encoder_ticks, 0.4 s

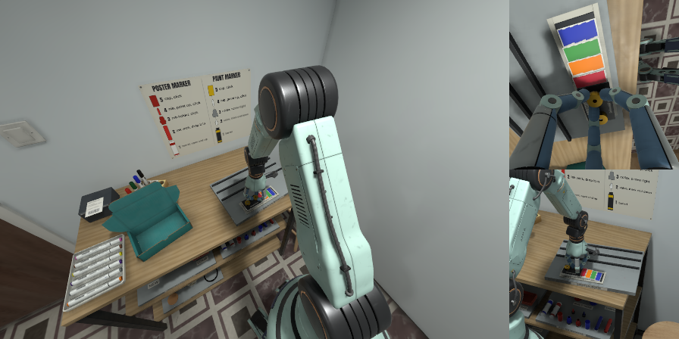R joints 19 27 115 4 31 -155, 403 -144 63, -1 0 -100, -67 74 0, 20, tips 0 -16 146, 16 9 146, -17 9 146. Torso joints 279. Base. Camera 36 159 713, 55 -45 -70, -63 -78 0
2262,2358,3354,2098,2403,290,20,0,-16,146,16,9,146,-17,9,146,279,0,0,2048

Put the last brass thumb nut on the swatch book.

2262,2357,3357,2101,2402,876,4,0,-8,143,5,3,141,-7,3,141,279,0,0,2048
